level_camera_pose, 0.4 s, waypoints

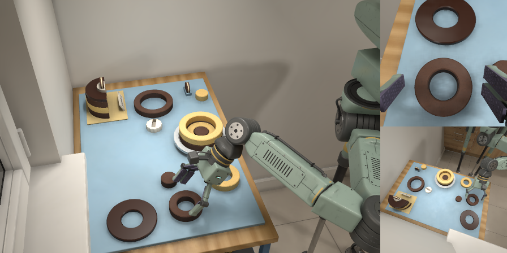R -10 878 715, -57 80 -18, -30 0 95, 106. Base. Camera 943, 0 66 75, 100 0 0
R498719429443580482470500595106 B500500500

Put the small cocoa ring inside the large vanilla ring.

R498724429
